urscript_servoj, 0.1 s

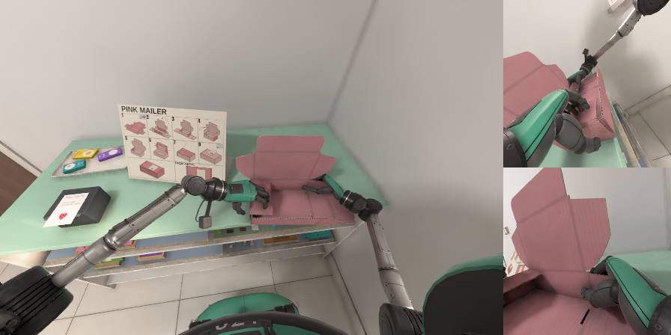R joints 4 13 24 76 101 -64 -50, 487 -283 39, 31 82 -47, 88 -7 47, 0, tips 15 44 123, 21 59 128, 4 55 126, -12 65 121, -28 67 109. L joints 36 30 -56 100 79 -50 -47, 398 -63 70, 2 -31 -95, -5 95 -31, 62, tips 15 -9 124, 21 -83 125, 4 -87 125, -12 -85 121, -28 -86 109. Torso joints 278. Base. Head -8 42. Camera 121 -12 572, 67 -10 -73, -14 -99 1
servoj([0.0632, 0.2297, 0.4102, 1.3260, 1.7696, -1.1107, -0.8640]) # right
rq_move(255) # right
set_thumb([0.015, 0.044, 0.123]) # right
set_index([0.021, 0.059, 0.128]) # right
set_middle([0.004, 0.055, 0.126]) # right
set_ring([-0.012, 0.065, 0.121]) # right
set_little([-0.028, 0.067, 0.109]) # right
servoj([0.6350, 0.5259, -0.9710, 1.7503, 1.3794, -0.8783, -0.8159]) # left
rq_move(91) # left
set_thumb([0.015, -0.009, 0.124]) # left
set_index([0.021, -0.083, 0.125]) # left
set_middle([0.004, -0.087, 0.125]) # left
set_ring([-0.012, -0.085, 0.121]) # left
set_little([-0.028, -0.086, 0.109]) # left
set_torso([0.278])
set_base([0.000, 0.000, 0.0000])
set_head([-0.1401, 0.7322])

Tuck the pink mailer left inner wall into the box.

servoj([0.0636, 0.2282, 0.4112, 1.3257, 1.7715, -1.1116, -0.8702]) # right
set_thumb([0.012, 0.059, 0.116]) # right
set_index([0.020, 0.050, 0.125]) # right
set_middle([0.004, 0.054, 0.125]) # right
set_ring([-0.012, 0.064, 0.122]) # right
set_little([-0.027, 0.067, 0.109]) # right
servoj([0.6912, 0.4574, -0.9566, 1.5904, 1.5827, -1.0123, -1.0896]) # left
rq_move(115) # left
set_thumb([0.015, -0.014, 0.124]) # left
set_index([0.021, -0.079, 0.125]) # left
set_middle([0.004, -0.082, 0.125]) # left
set_ring([-0.012, -0.080, 0.121]) # left
set_little([-0.028, -0.081, 0.109]) # left
set_base([0.000, 0.000, 0.0003])
